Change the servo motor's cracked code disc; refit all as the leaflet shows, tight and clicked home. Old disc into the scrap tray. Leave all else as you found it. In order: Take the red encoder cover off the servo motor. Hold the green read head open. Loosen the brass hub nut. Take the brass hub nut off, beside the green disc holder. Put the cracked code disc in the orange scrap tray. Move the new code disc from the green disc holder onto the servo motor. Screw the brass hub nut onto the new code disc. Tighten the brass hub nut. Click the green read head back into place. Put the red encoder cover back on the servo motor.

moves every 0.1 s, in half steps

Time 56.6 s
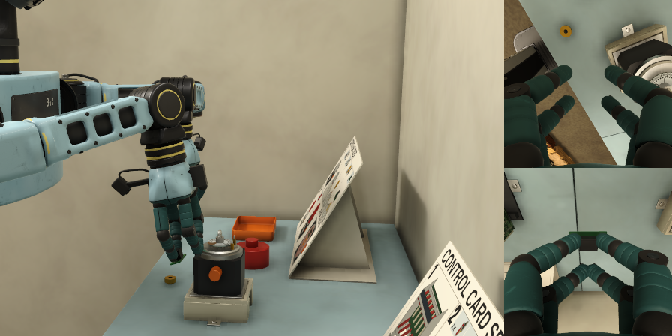C511 R470577492520598497510501600012t519487630i519515630m481505630r481495630e402536444 L459579571500600500582500443031t519524631i519476631m481477631r481523631e452533648

Ri496475487 L561492421500630500500
Ri496475487 L566498423499632498500
Ri496475487 L564500429499624498500
Ri496475487 L560500436497614499500
Ri496475487 L549508452497588499500
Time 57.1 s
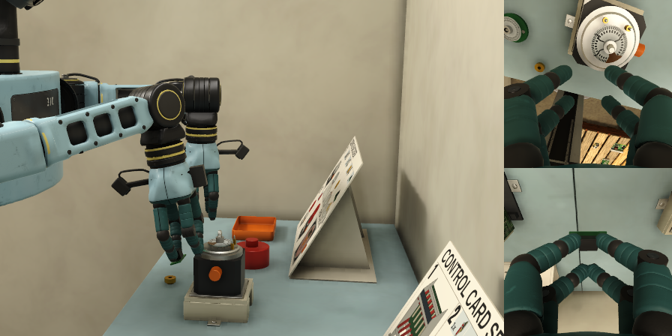C511 R470577492520598497510501600012t519487630i519515630m481505630r481495630e402536444 L470579557499600501518501402031t519524631i519477631m481477631r481523631e456533632

Ri496475487 L535516469497562497500
Ri496475487 L519518484498534496500
Ri496475487
Ri496475487 L502504499499506498500
Ri496475487
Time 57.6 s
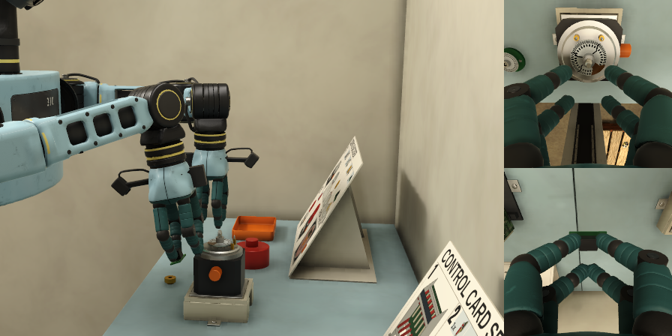C511 R470577492520598497510501600012t519487630i519515630m481505630r481495630e402536444 L475581553500600501490501400031t519524631i519477631m481477631r481523631e457533627

Ri496475487
Ri496475487
Ri496475487 L499506503t500496500i500504500m500504500r500496500
Ri496475487 L496522502
Ri496475487 L496538502t500496500i500504500
Ri496475487 L496544502i500506499m500505499r500495499
